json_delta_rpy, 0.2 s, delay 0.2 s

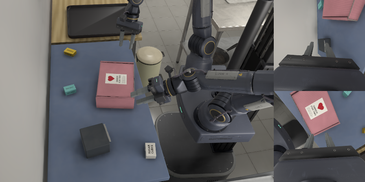R 454 -145 180, 14 28 -95, 91 -41 1, 39. L 426 186 181, 87 -5 -50, -50 3 -87, 40. Base. Camera 523 818 926, -10 -66 -74, -99 7 7

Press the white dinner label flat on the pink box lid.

{"right": {"position": {"x": -7.0, "y": -23.1, "z": 7.4}, "rotation": {"roll": 0.7, "pitch": 0.0, "yaw": -4.2}}}
